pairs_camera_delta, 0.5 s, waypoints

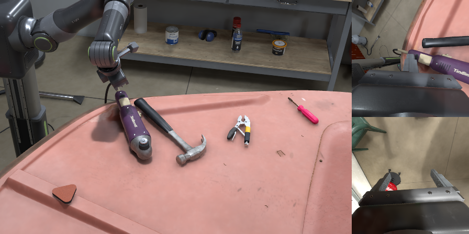R -1022 228 1602, -3 79 61, 99 12 -10, 110. L -177 -111 1613, 13 32 94, 48 81 -35, 0. Camera 2316, 3 -79 -61

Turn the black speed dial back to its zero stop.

R: position x=+0 y=+0 z=+0 rotation rx=-0.1 ry=+0.0 rz=+0.0 | L: position x=-2 y=-2 z=+2 rotation rx=+0.8 ry=+2.3 rz=+1.4
